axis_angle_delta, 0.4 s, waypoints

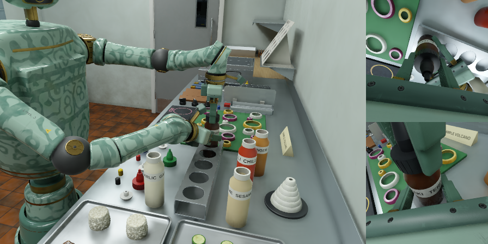R 601 154 967, 45 80 -40, 87 -50 -1, 52. L 600 152 1038, 0 -1 -100, 13 -99 1, 46. Base. Camera 716 -713 1387, -23 89 -39, 97 26 2

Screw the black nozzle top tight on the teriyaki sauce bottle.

right position: 0.0 -0.1 0.0; rotation: -0.12 0.73 0.67 0.4; gripper: 4.7
left position: 0.0 0.0 0.0; rotation: 0.00 0.00 -1.00 27.3; gripper: 5.7
base: 0.0 0.0 0.0
